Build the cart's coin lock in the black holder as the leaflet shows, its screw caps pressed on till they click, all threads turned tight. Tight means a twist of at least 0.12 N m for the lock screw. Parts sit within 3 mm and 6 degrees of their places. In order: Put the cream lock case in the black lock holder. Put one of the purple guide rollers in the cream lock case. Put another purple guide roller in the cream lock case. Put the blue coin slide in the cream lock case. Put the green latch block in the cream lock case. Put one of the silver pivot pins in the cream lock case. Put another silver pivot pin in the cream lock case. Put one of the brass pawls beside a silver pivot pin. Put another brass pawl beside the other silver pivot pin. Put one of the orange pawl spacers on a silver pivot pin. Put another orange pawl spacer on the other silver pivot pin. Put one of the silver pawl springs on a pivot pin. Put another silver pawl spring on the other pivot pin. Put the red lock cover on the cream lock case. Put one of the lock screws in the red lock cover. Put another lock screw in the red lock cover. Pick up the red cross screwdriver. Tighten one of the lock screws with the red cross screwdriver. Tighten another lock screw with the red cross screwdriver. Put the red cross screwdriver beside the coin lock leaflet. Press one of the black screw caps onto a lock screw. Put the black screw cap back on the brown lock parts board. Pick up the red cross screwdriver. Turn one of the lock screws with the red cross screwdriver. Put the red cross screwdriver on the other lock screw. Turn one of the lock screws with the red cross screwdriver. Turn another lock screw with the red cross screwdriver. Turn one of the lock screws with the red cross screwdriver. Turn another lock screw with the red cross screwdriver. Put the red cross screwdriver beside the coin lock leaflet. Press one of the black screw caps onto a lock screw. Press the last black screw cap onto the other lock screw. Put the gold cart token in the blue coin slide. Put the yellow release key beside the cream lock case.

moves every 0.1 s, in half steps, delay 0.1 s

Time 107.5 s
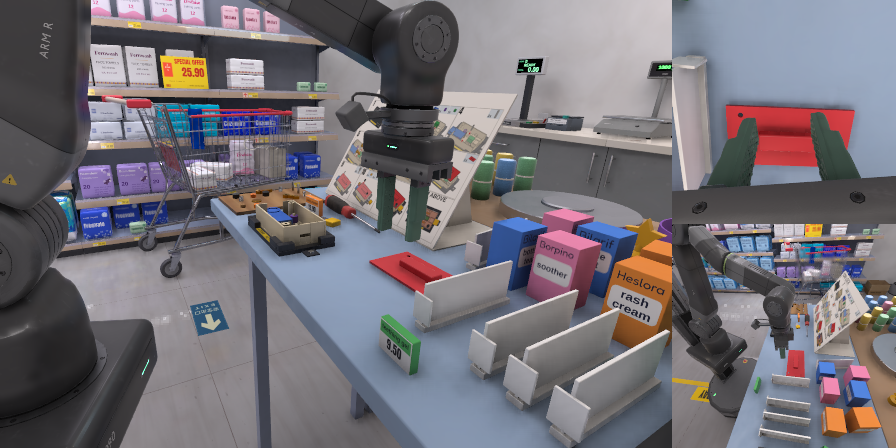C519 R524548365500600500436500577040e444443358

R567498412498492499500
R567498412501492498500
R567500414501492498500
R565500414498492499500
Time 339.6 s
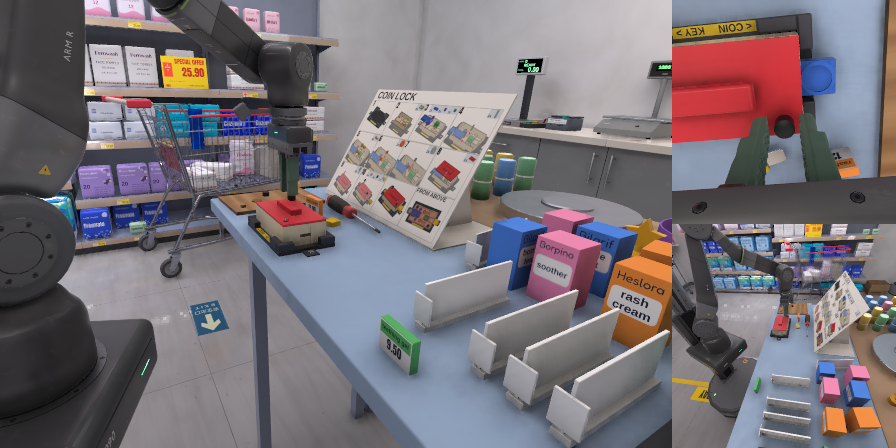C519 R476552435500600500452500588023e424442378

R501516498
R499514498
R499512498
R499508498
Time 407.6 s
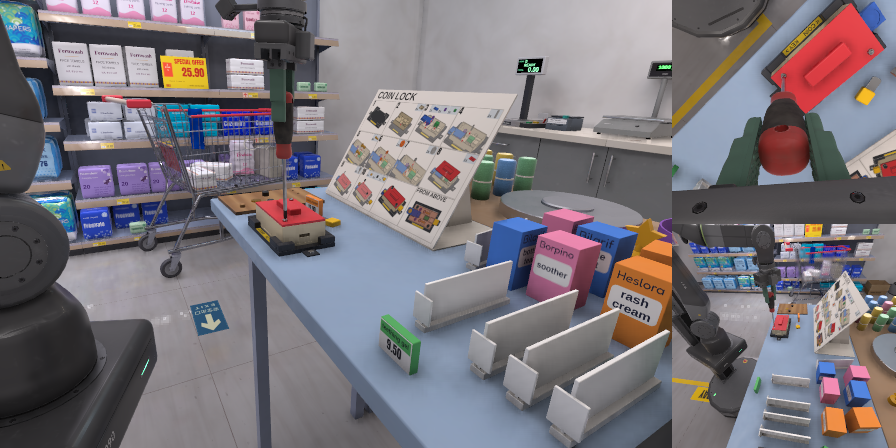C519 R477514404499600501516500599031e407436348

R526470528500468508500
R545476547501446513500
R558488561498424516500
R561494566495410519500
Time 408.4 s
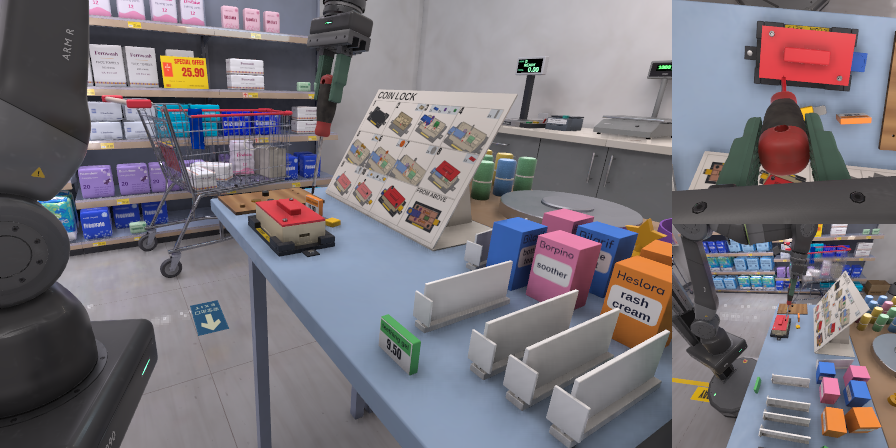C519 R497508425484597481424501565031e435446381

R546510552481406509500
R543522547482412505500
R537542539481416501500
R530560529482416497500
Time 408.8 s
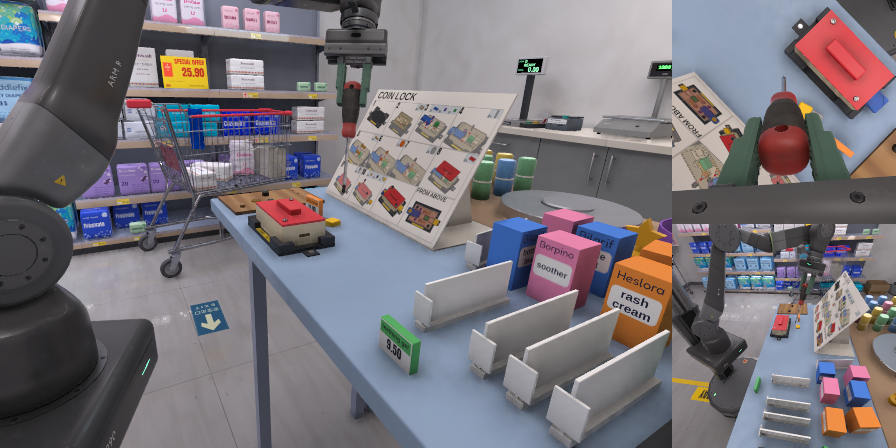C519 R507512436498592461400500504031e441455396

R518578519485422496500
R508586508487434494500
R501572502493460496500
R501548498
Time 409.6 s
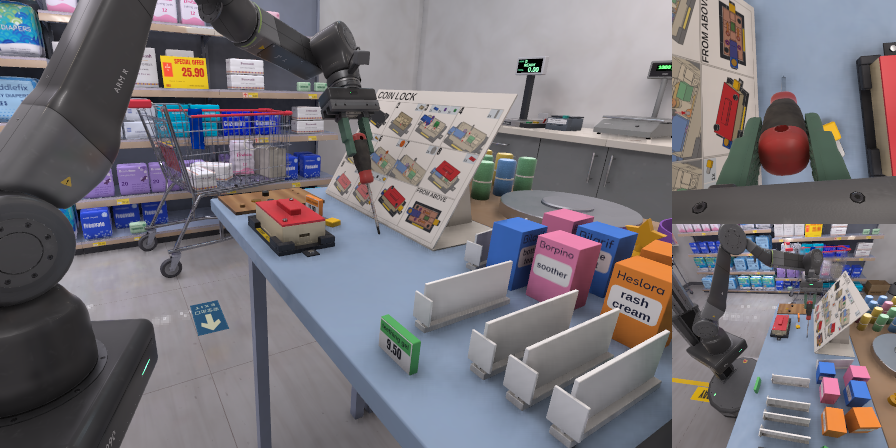C519 R511533440525587456413500451031e439456400

hold
hold
R497498497
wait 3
R491508510505500503500
R486520523511500505500
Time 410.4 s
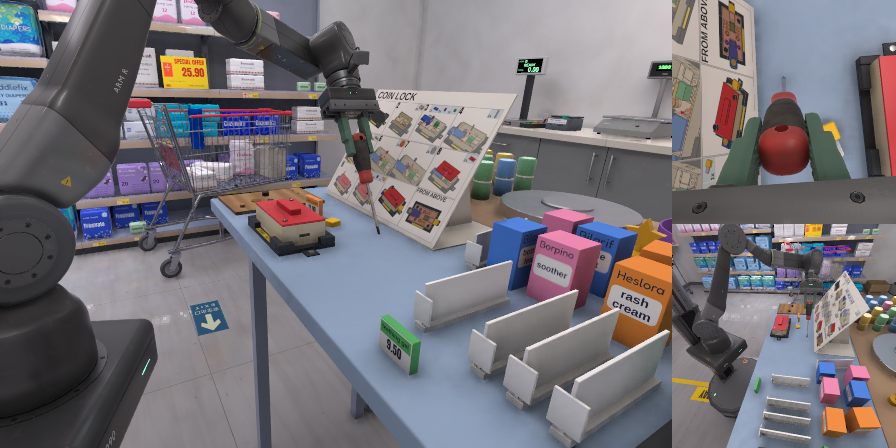C519 R511533440524587456413500451031e438456400

R481528532516500509500
R479532532520500512500
R479534534524500513500
R479538534524500513500
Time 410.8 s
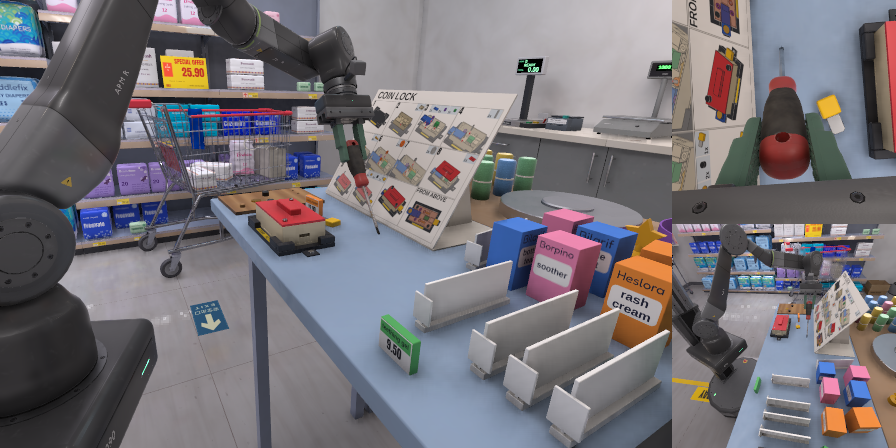C519 R507539447519592466413500451032e438457401

R479542534525500513500
R479548532525500515500
R482550528525500515500
R484552527525500513500
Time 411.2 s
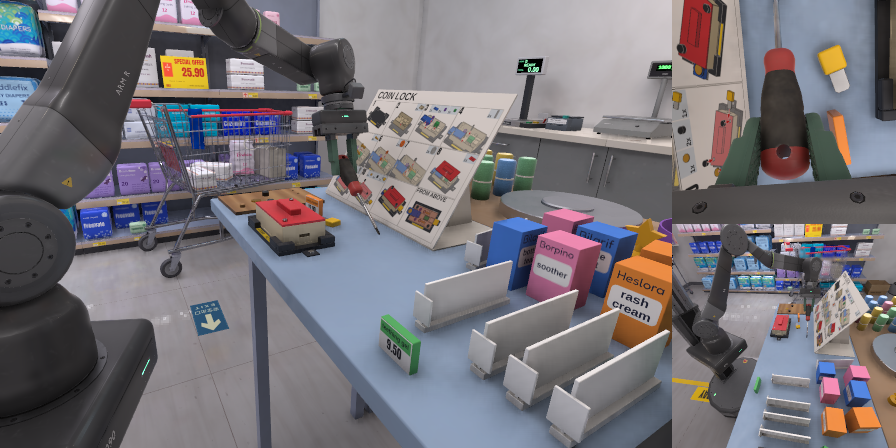C519 R503549455510598482413500451032e440458401

R486550523525500513500
R487550519524500513500
R490548514514500508500
R492544508
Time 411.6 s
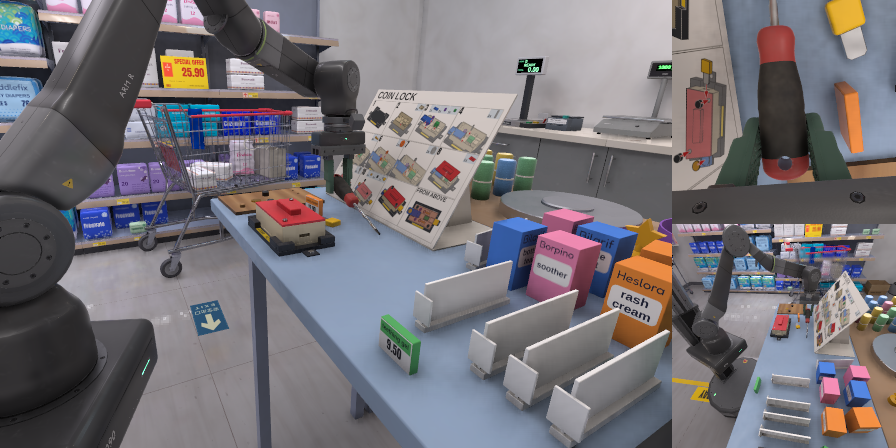C519 R500560460501600499413500451032e442459402

R495538505502500501500
R495532503
R498518501
R498504499
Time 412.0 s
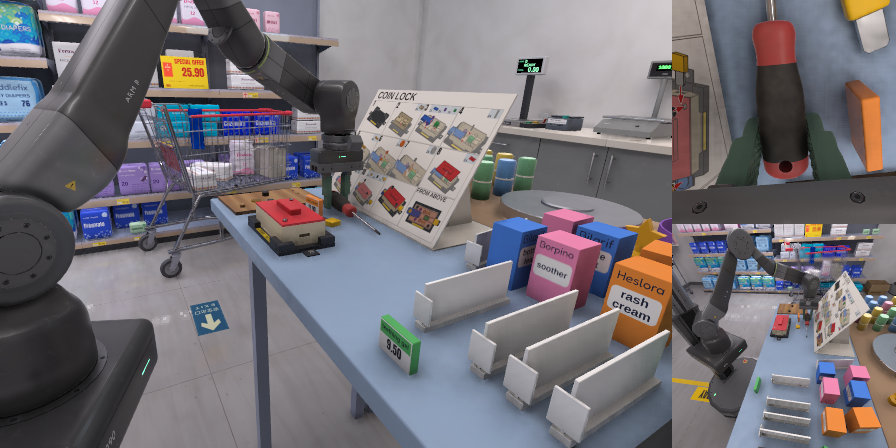C519 R499568461500600499413500451032e443462405

hold
hold
R499498498502500501512
hold
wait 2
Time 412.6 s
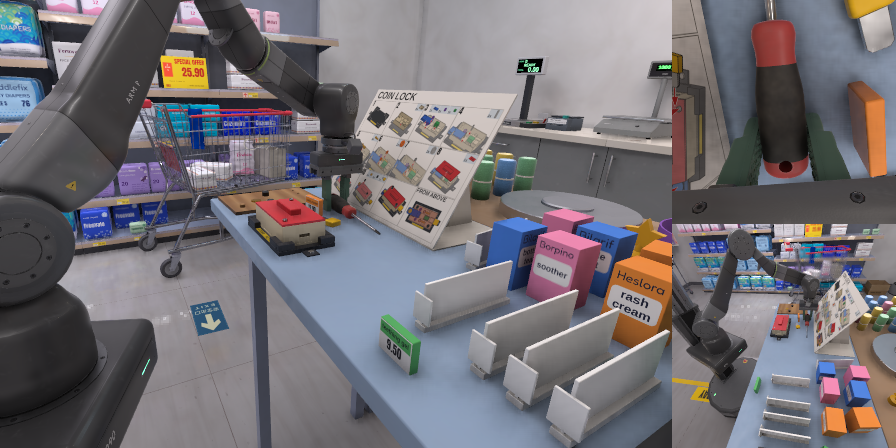C519 R499568461500600500413500451031e443461405

hold
hold
R499490498
R499474498
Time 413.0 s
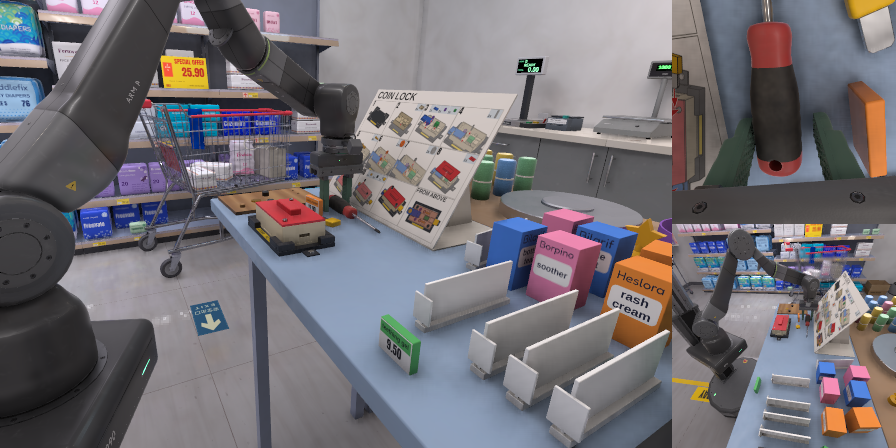C519 R499568461500600500413500451043e443461404

R498456499
R496444499
R486444498
R471454500
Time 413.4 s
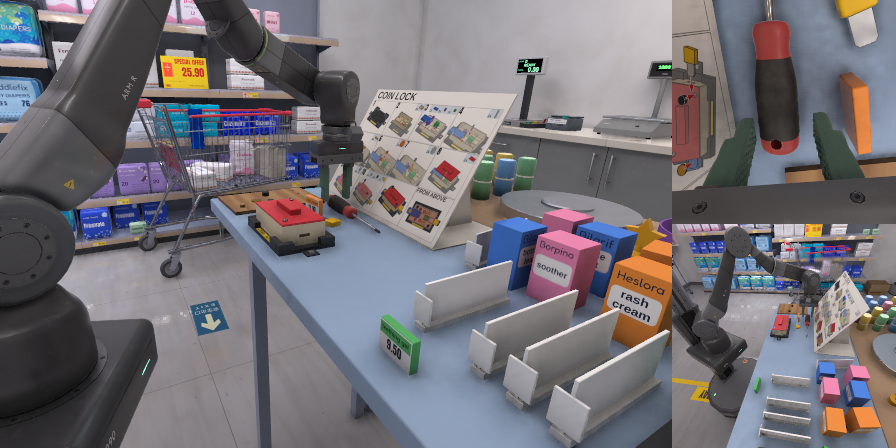C519 R499559461500600500413500451043e440458401

R446468502
R421480501500502500500
R406488502
R402496503500502500500
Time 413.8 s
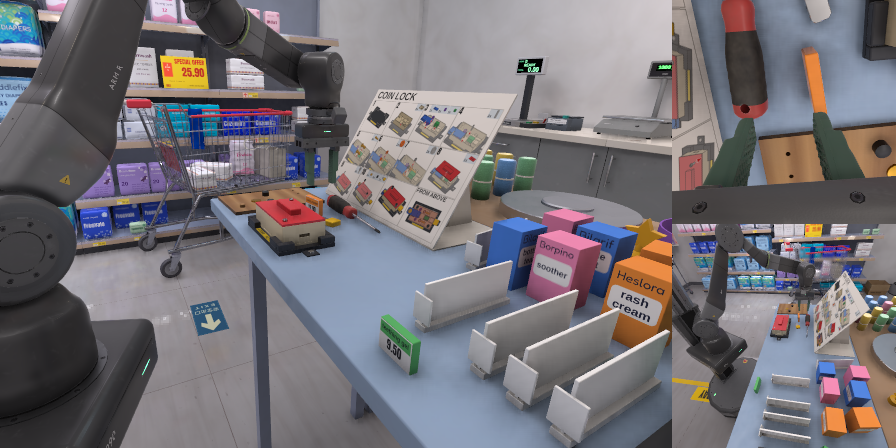C519 R486553462500600500412500452043e432452397

R404502503
R410508503
R429514502499502502500
R456520501
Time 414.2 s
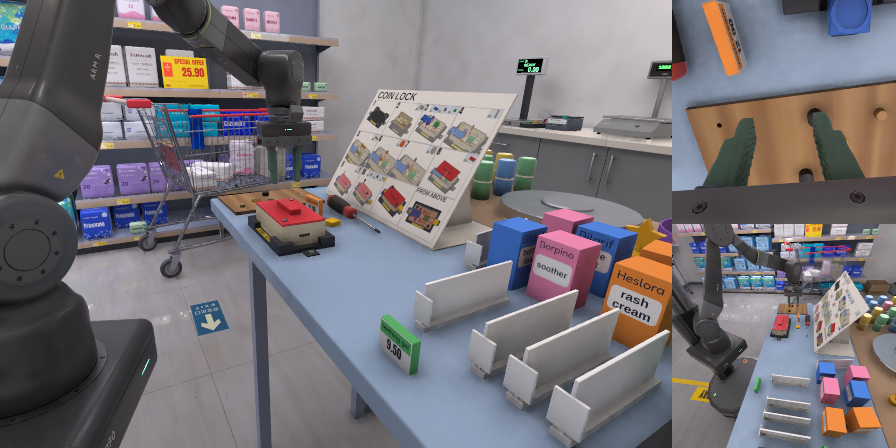C519 R466554463501600500412501452043e423449395

R479518501
hold
R499500498
hold
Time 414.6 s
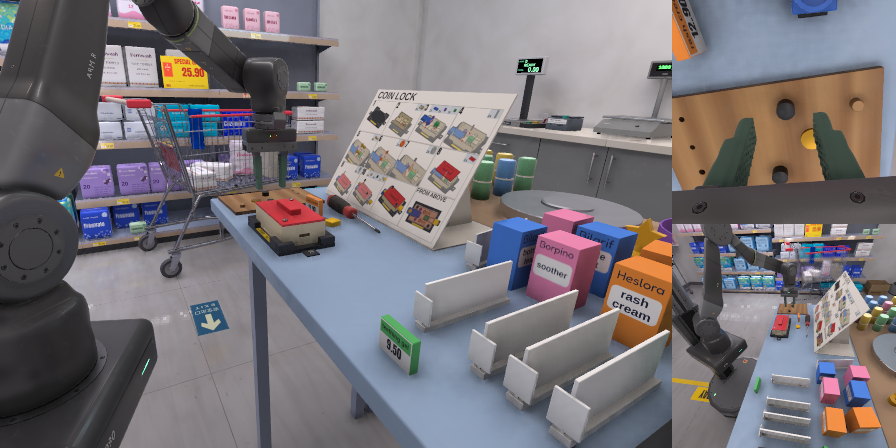C519 R462557463500600500412500453043e422449395

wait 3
R500500500
hold
hold
R501498498
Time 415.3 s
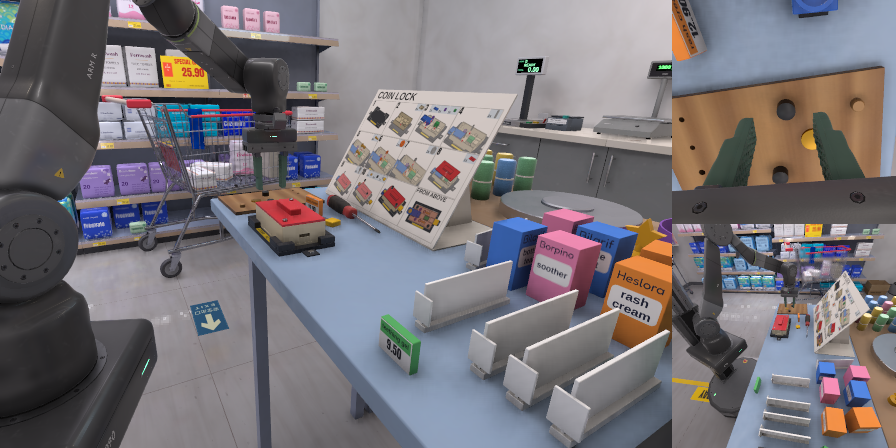C519 R462557463500600500412500453043e422449396

hold
R501502498500500500486
R498520499
R496536499
R497542497
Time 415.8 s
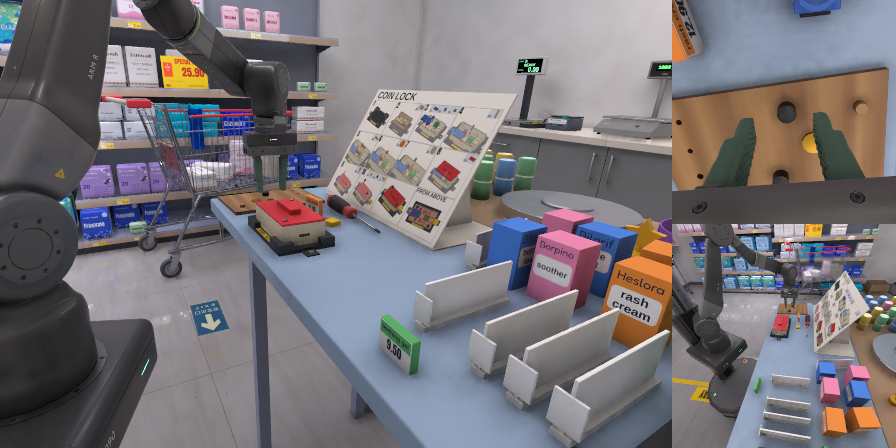C519 R462561463500600500412500453033e423451398

R499536498
R499520498
hold
hold
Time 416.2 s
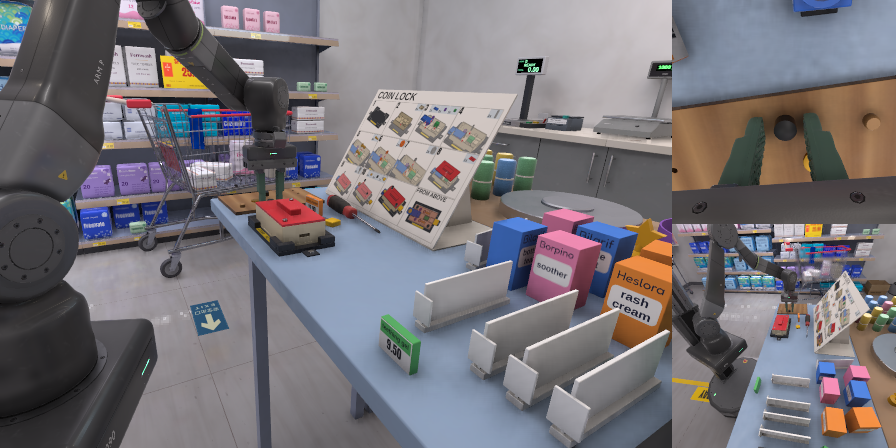C519 R462566463500600500412500453029e424452400

hold
R501500498500500500471
hold
hold
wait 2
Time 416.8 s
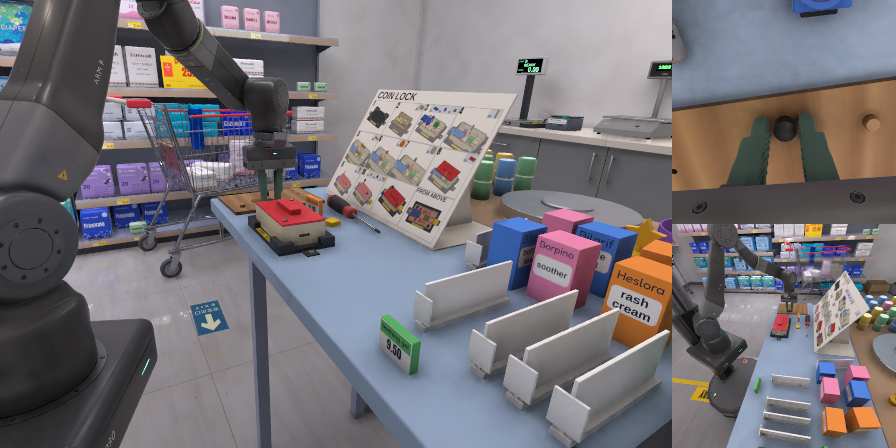C519 R462566463500600500412500453016e424452400

hold
R499496498
R499482498
R501464496
R505446489
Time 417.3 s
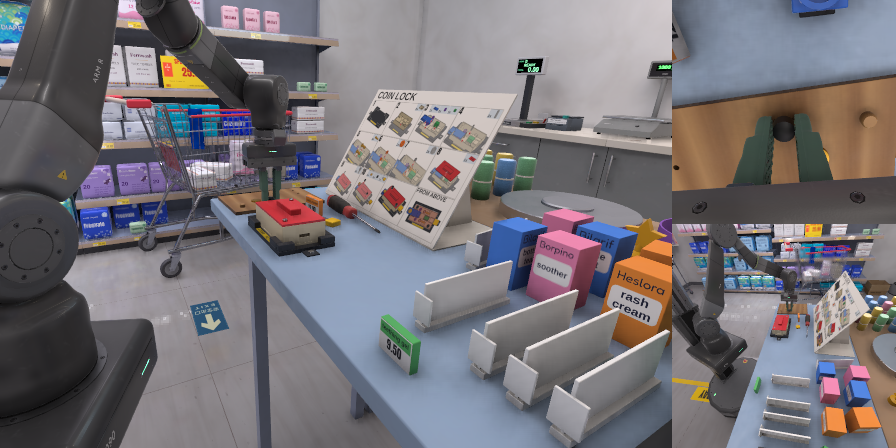C519 R462563463500600500412500453016e423451398

R513436476
R522442458
R530458442
R540476428
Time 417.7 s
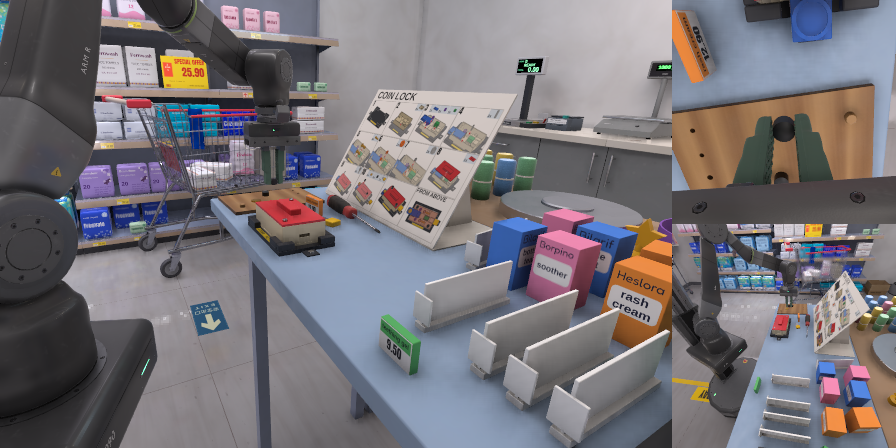C519 R466551455500600500412500453016e422446388

R545490419
R541496424
R534500435
R522504456
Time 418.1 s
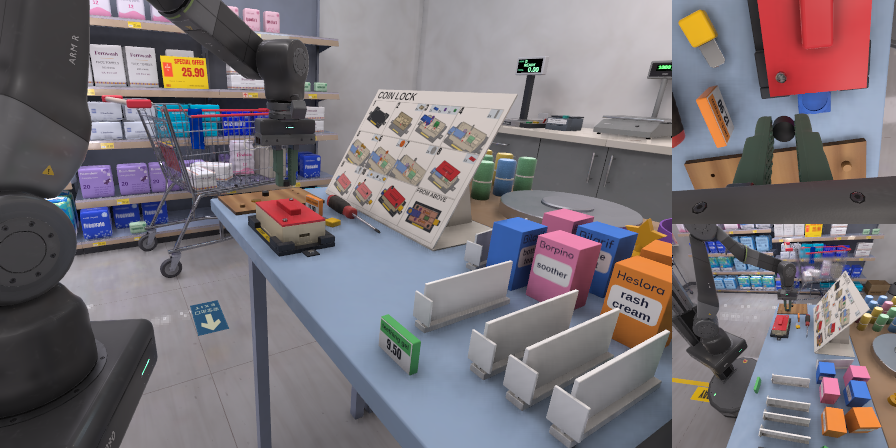C519 R475550440500600500412500453016e424443380

R513506476
R505504491501498498500
hold
hold
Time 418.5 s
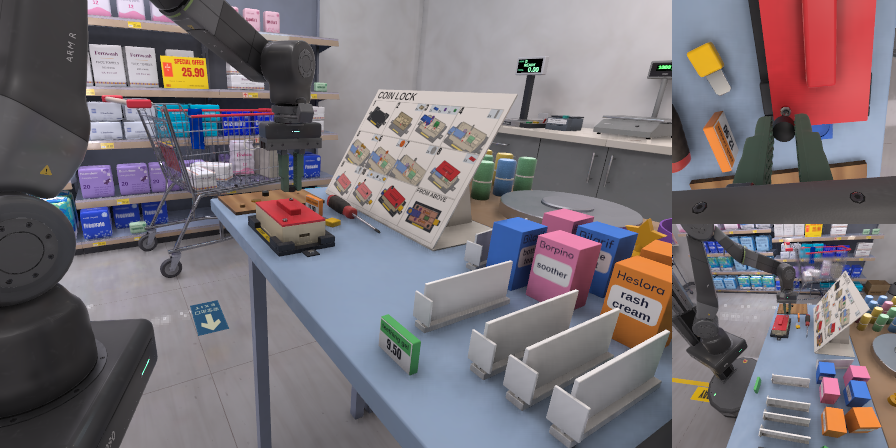C519 R477551437500600500412500452016e424443379

hold
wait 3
R500504492
R501512488
R503514490
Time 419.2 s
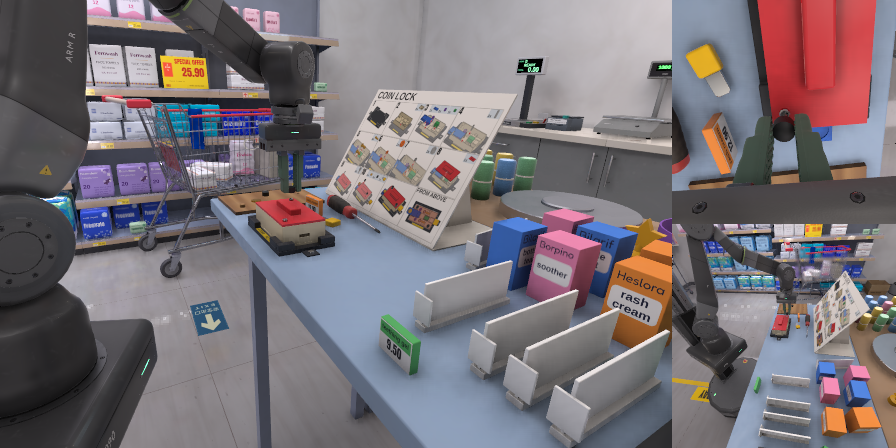C519 R477553436500600500412500452016e425443379

R501512496
R501508498
R499508498
hold
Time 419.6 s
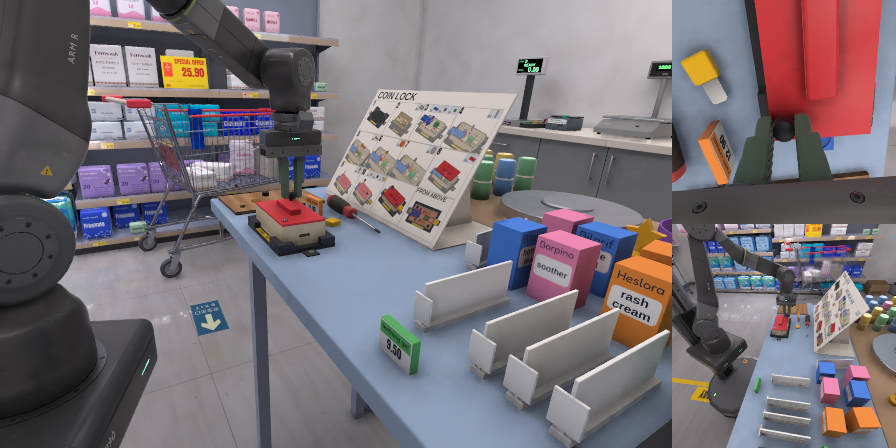C519 R477555436500600500412500452016e425443380

hold
hold
hold
R501500498500502500510
R501500498500502500507
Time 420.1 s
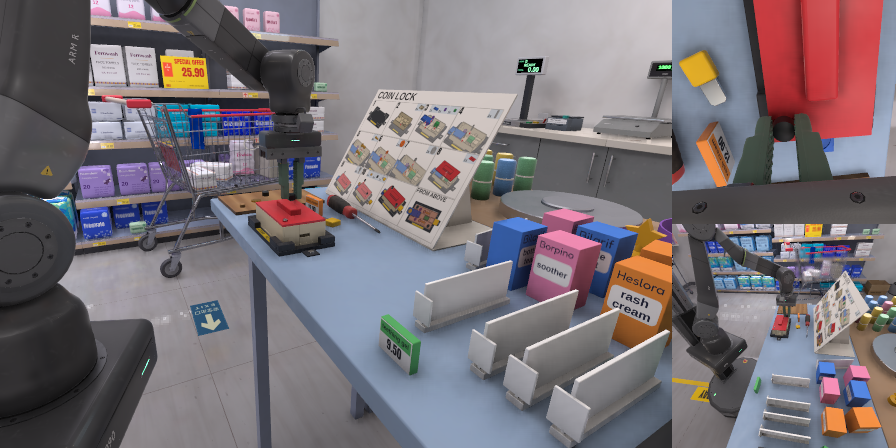C519 R477555435500600500412500453016e425443380

hold
hold
hold
hold
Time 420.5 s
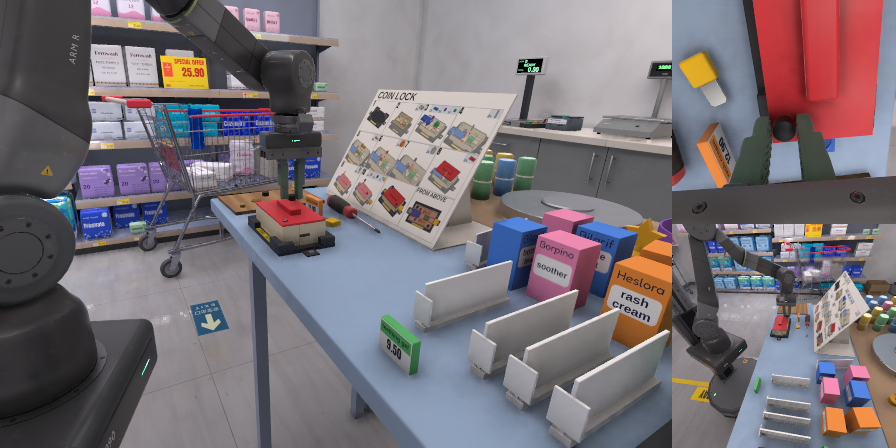C519 R477555436500600500412500453023e425443380

R498494499
R498488499
R499484498
R501484498
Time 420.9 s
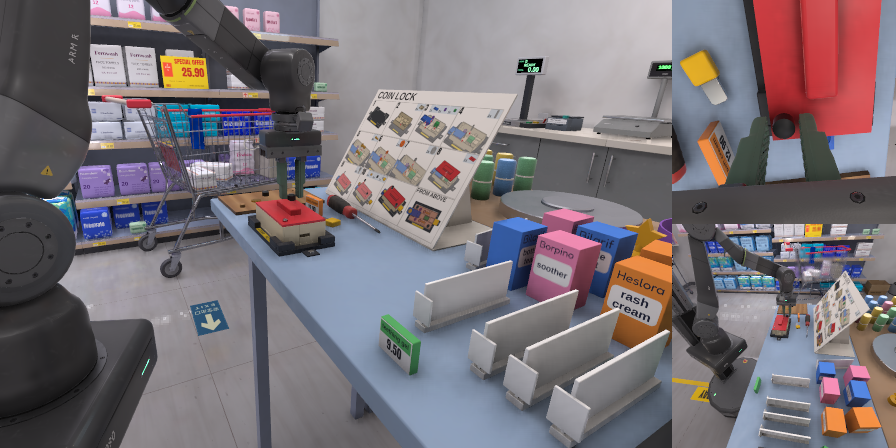C519 R477554436500600500412500453023e425443379

R501488498
hold
R499496498
hold
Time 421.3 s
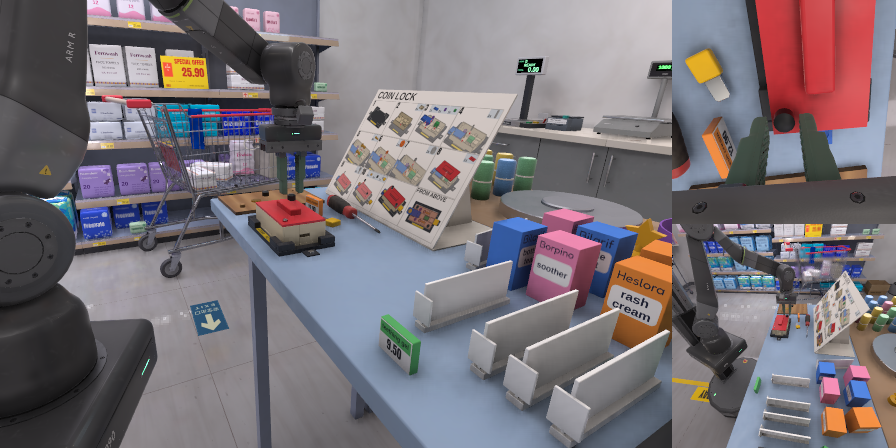C519 R477552436500600500412500453023e424443378

hold
R501500498500500500477
hold
hold
R499498498
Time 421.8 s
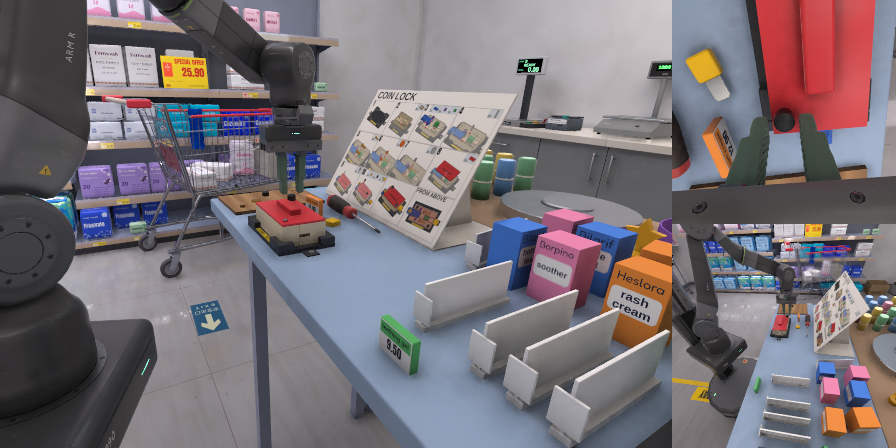C519 R477552436500600500412500453015e425443379

hold
hold
R498500499
R498504499
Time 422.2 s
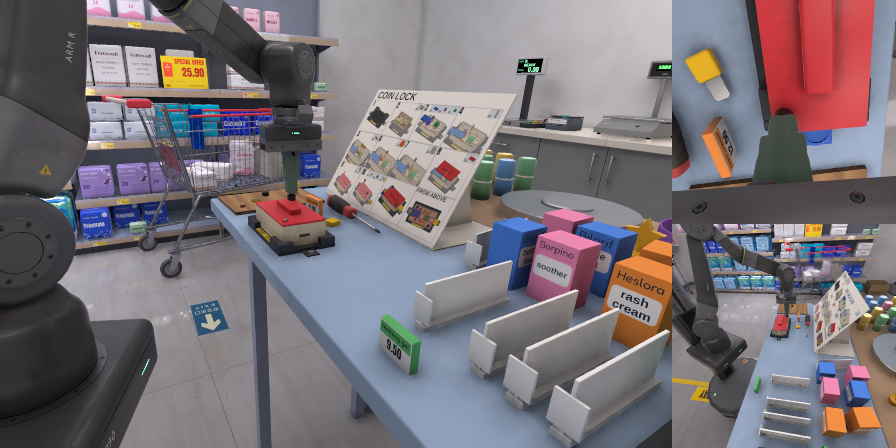C519 R477552436500600500412500453000e424443379

R501506498
R501506498
R501504498
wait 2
R501512498
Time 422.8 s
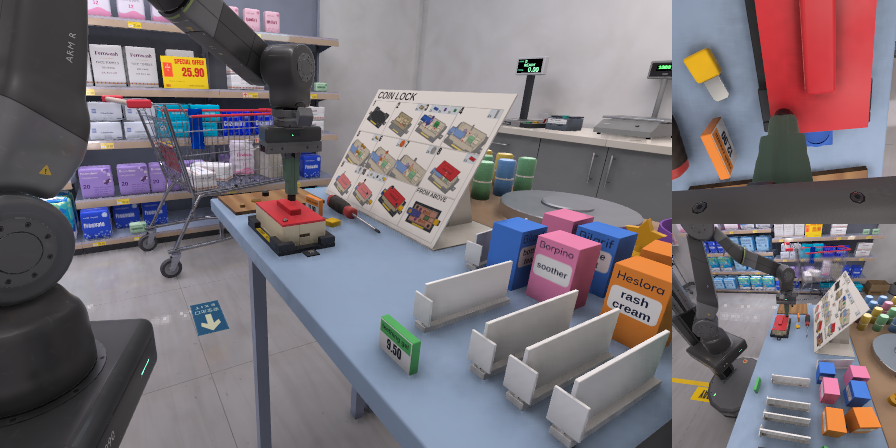C519 R477553436500600500412500453000e425443379

R501520498
R499526498
R499530498
R501530498
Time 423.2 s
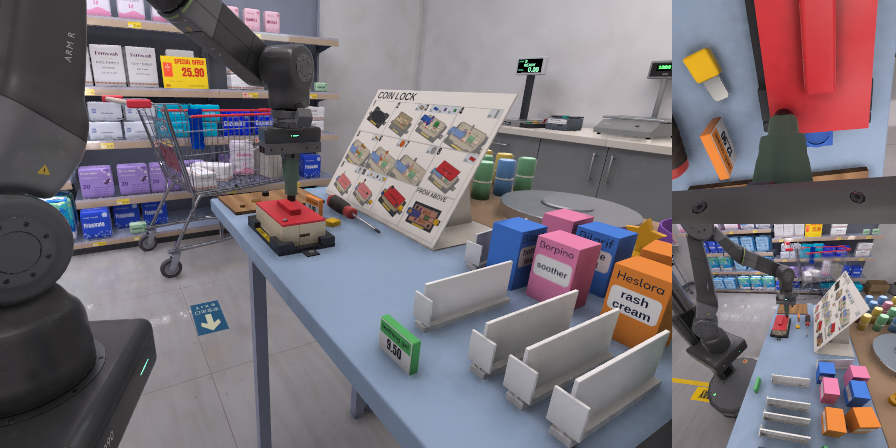C519 R477553436501600501412501453000e425443379

R501528498
R501520498
R501508496
R501502496
R501498498
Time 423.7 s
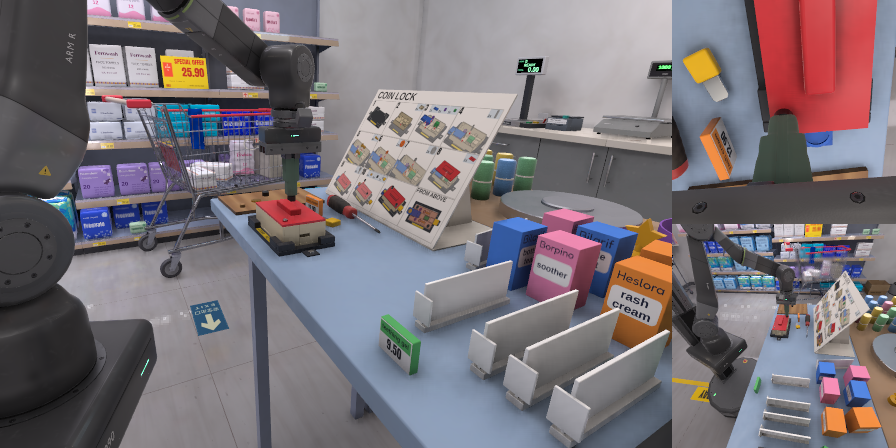C519 R477553436500600500412500453000e425443379

R501500498
R501504498
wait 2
R499496498500500500529
R498488501
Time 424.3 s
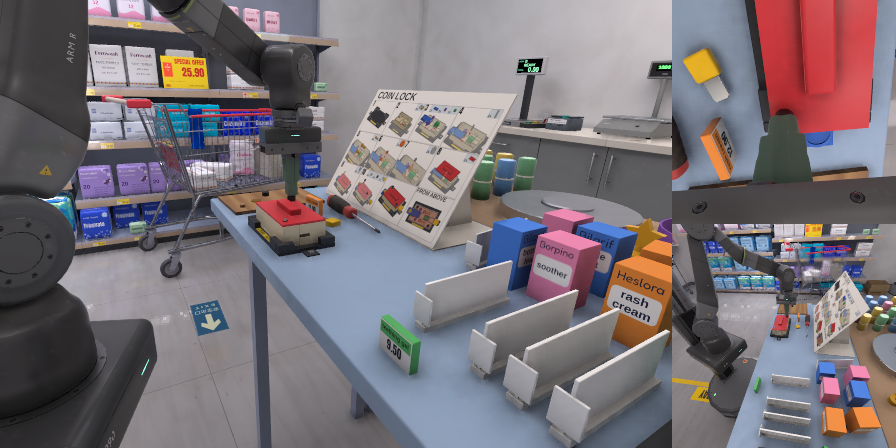C519 R477553436500600500412500453000e425443379

R491486518
R481494538
R469500562
R462502581
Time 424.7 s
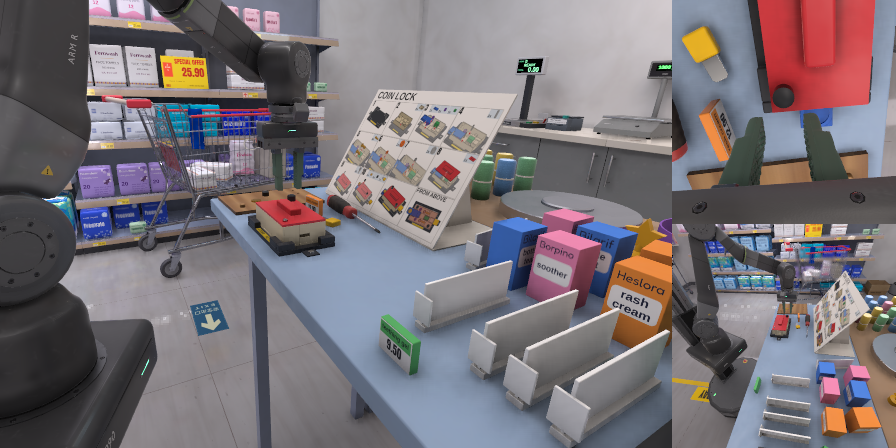C519 R473551444500600500412500453029e424444383

R457502590
R457502592
R457502590
R457502590502498501500
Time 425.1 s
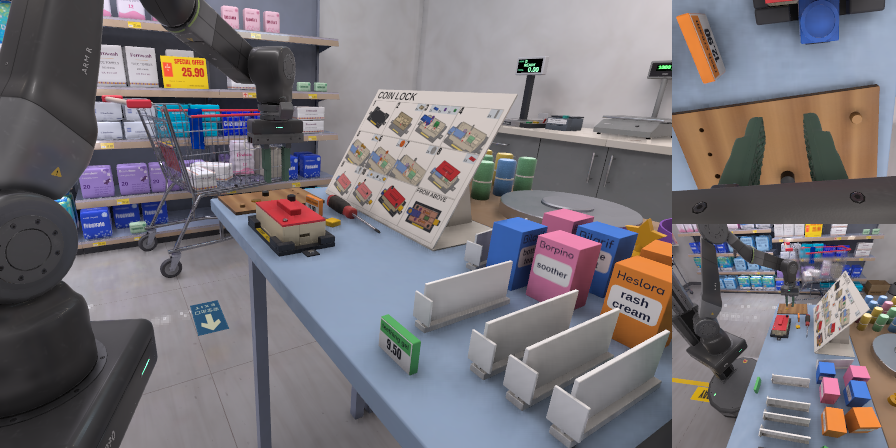C519 R464552464501600499412500453029e422449394

R458508586
R463514577
R473520553
R486520529
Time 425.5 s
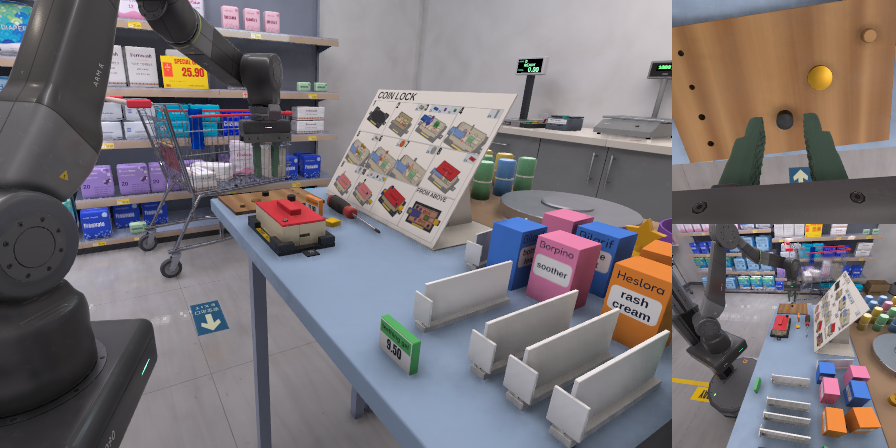C519 R456555480500600500412500452029e420455405

R495512509
hold
R499500498
hold
hold
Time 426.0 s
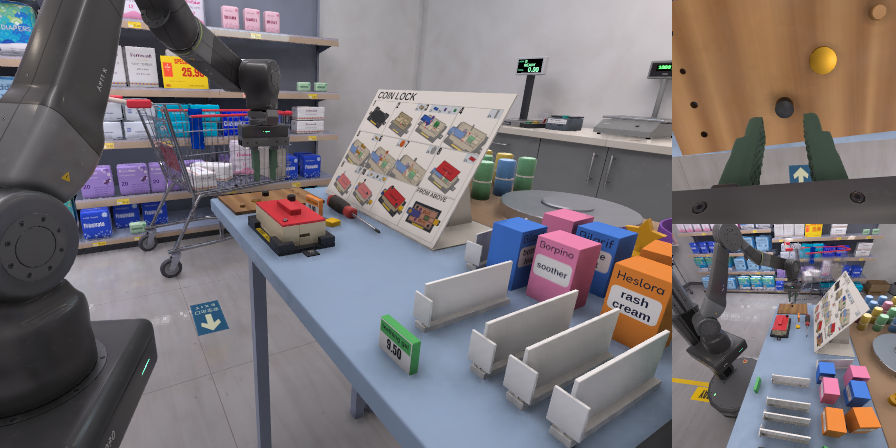C519 R456557481500600500412500452029e420456407

R501498498
R501508498
R501528498
R499542498
R499542498
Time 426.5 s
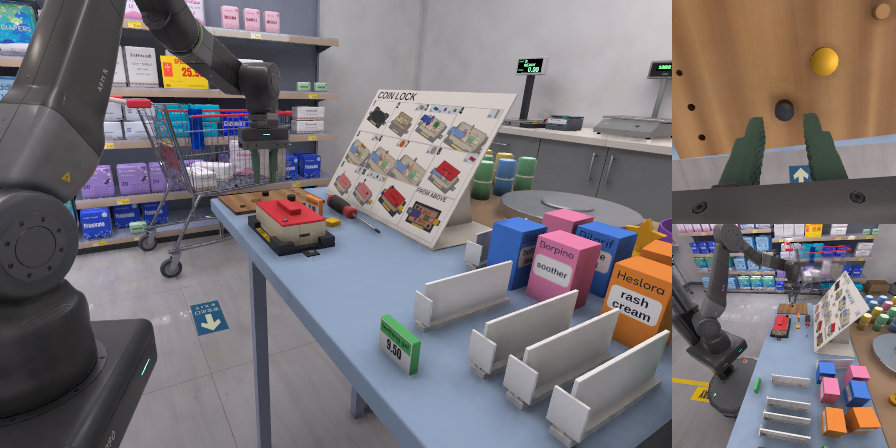C519 R456561481500600500412500452029e421457409

R501528498
R501512498
hold
hold
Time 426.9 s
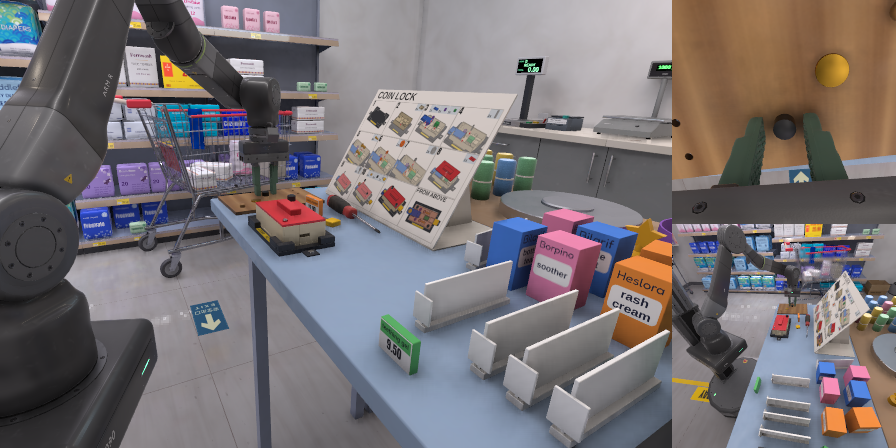C519 R456566481500600500412500452029e421458410

R499498498500500500471
hold
hold
hold
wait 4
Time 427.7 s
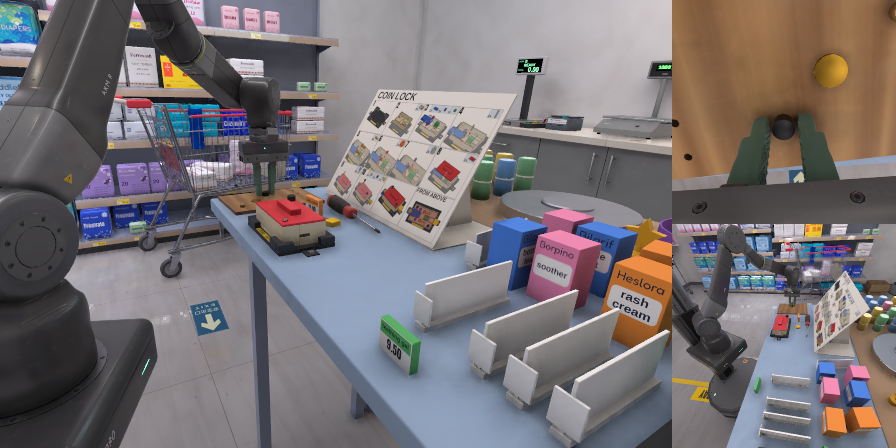C519 R456566481500600500412500452016e421458410

R501496498
R501480498
R502462494
R505444483
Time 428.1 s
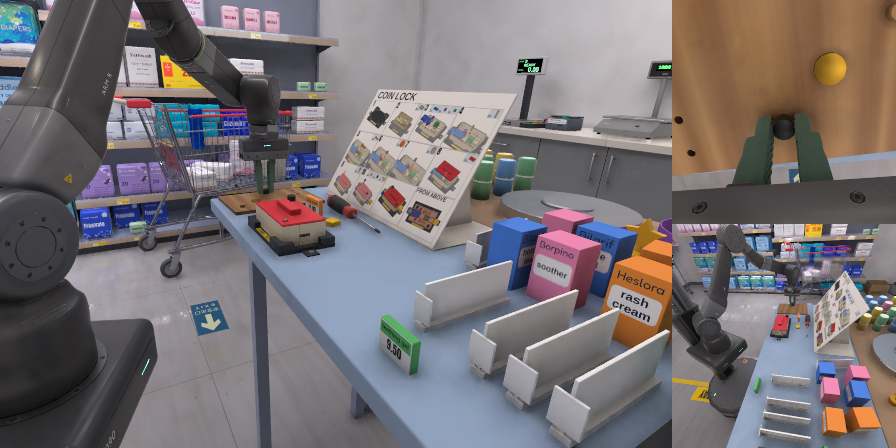C519 R456562481500600500412500452016e421457408

R508434469
R513442445
R520460427
R524480409
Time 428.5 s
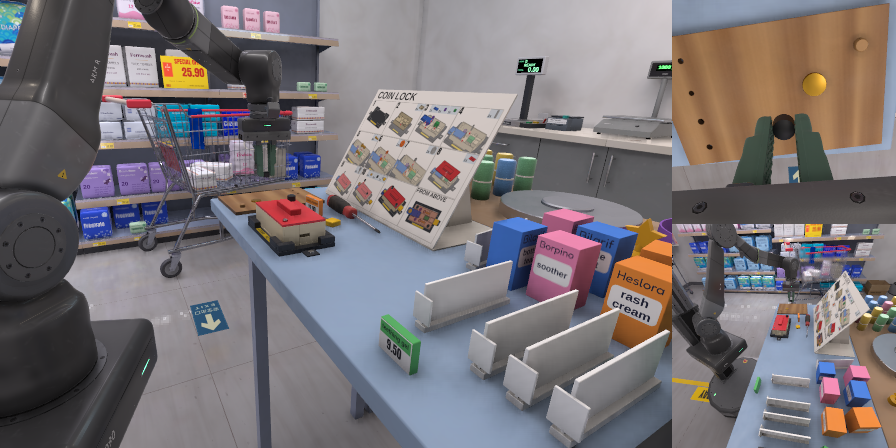C519 R459551471500600500412500452016e420450397

R527492402
R527498400
R528498398
R528500398
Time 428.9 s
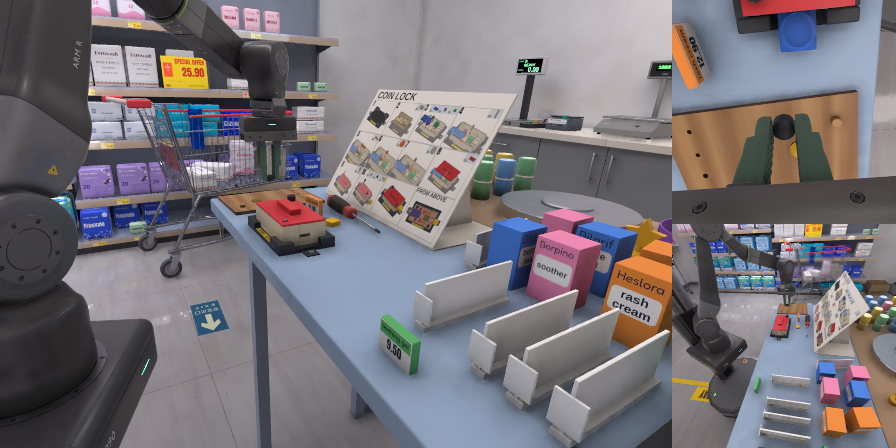C519 R465550450500600500412500452016e420444383

R528500398
R528498398
R528498398
R528500398
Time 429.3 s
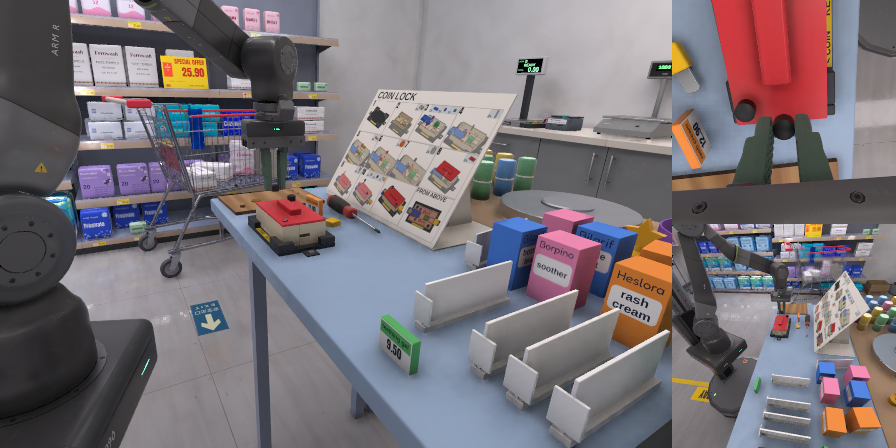C519 R471550428500600501412500452016e419440371

R527500400
R523498409
R521498423
R514502448
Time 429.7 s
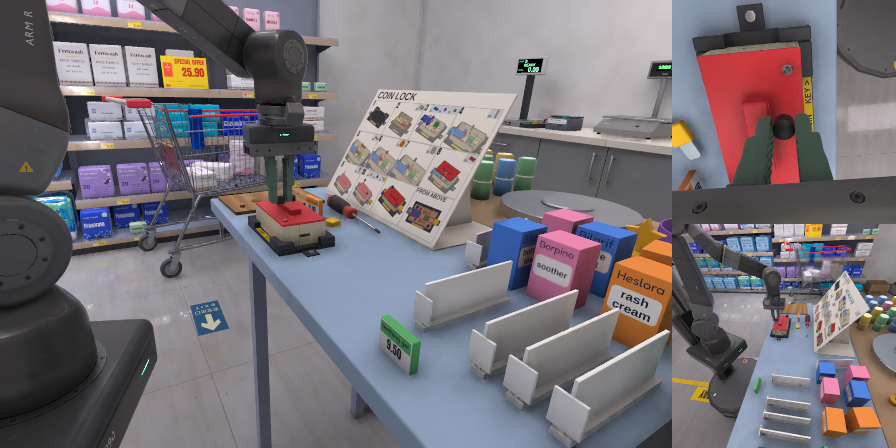C519 R476550409500600501412500452016e417438361

R508508471
R503506488
hold
hold
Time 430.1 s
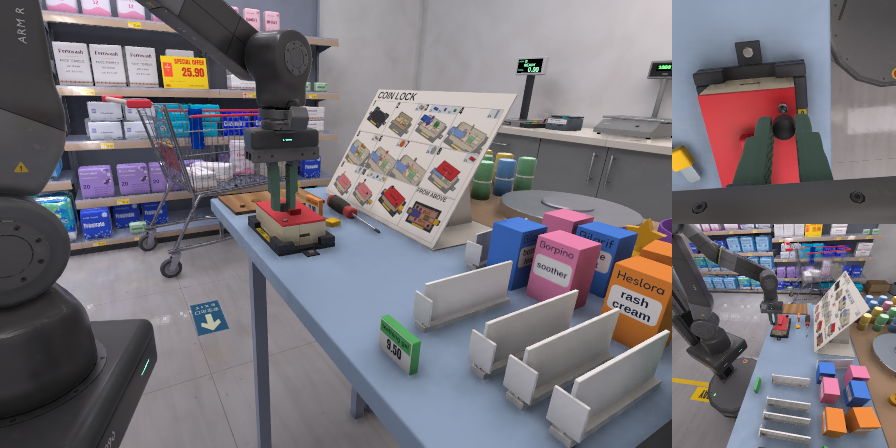C519 R477551405500600500412500452016e417437360

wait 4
R502506492
R505512489
R505514491
R501512496
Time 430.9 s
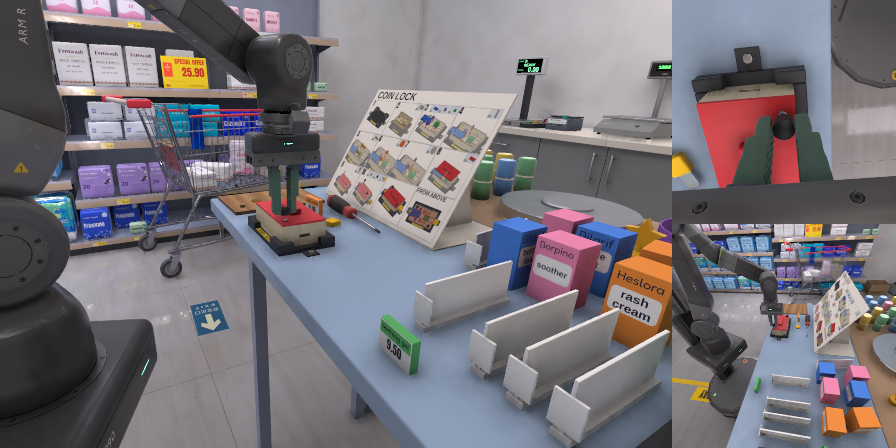C519 R478553404500600500412500452016e418438361

R501510498
R501508498
hold
hold
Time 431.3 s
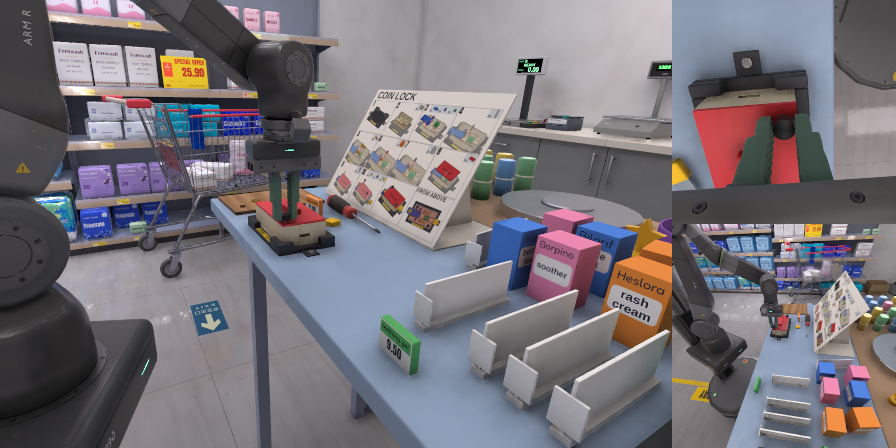C519 R478555404500600500412500452016e419438362

hold
R498500499500500500510
R500500500500500500507
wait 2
R499496498
